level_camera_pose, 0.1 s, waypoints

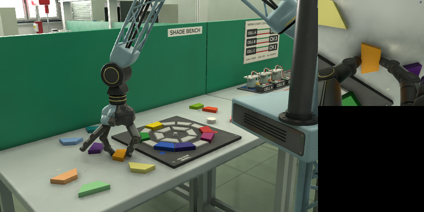R -151 482 1080, -2 100 0, -99 -2 17, 37, tips 0 -32 177, 30 125 157, 0 28 179, -30 125 157. Base. Camera 496, -1 29 96, 100 3 0
R462621520498600500401498517037t500500500i500500500m500500500r500500500 B500500500

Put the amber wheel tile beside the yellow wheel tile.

R462618520497600500401497517023t500504500m500488496 B500500501
